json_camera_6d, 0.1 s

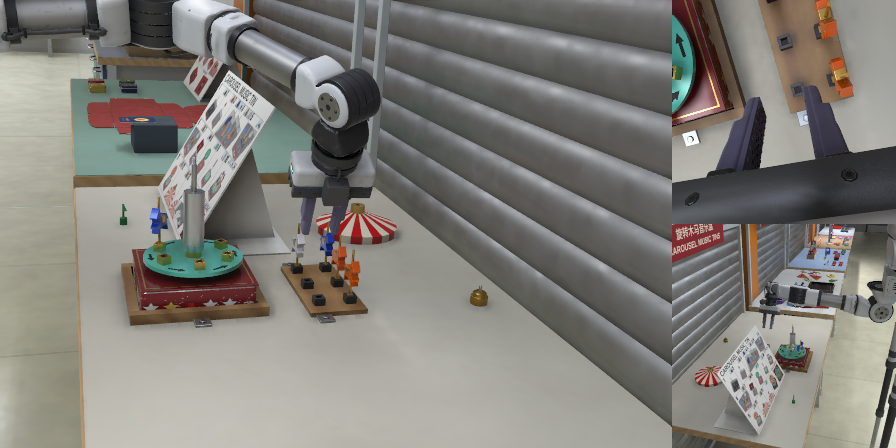R -23 1 1168, -17 71 68, 97 0 24, 32. Base. Camera 509, 7 -95 -31
{"arm": {"position": [-0.023, 0.001, 1.168], "rotation": [-0.173, -0.701, 0.691, 0.970, -0.001, 0.243], "gripper": 0.032}, "base": [0.000, 0.000, 0.000]}

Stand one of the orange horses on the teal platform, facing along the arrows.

{"arm": {"position": [0.021, 0.024, 1.180], "rotation": [-0.224, -0.695, 0.684, 0.957, -0.026, 0.287], "gripper": 0.032}, "base": [0.000, 0.000, 0.000]}
